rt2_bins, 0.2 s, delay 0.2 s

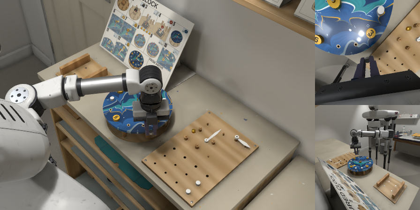R 680 38 79, 0 -1 -100, 64 -77 1, 13. Base. Camera 23 -420 1020, 58 39 -72, 57 -82 2

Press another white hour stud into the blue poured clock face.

0 132 135 129 128 128 128 241 128 128 128
